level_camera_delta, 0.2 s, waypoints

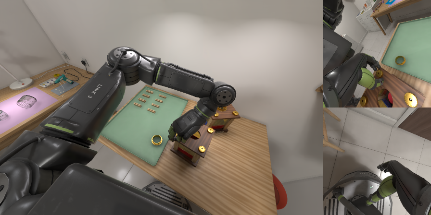R 267 979 -258, -37 77 52, 51 64 -57, 96, tips 15 -12 123, 21 106 124, 4 106 125, -13 107 122, -28 104 102. L 73 406 215, -1 100 0, 90 1 43, 31, tips 15 -24 125, 24 -70 125, 6 -70 126, -10 -40 66, -21 -39 60. Base. Head 19 48. Camera 1424, 0 74 67, 100 0 0

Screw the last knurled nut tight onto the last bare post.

R500500500500500500500i500500500r500500500 L501505501500500500499t500501500i500500500m500499500r500500500l500500500 B500500500
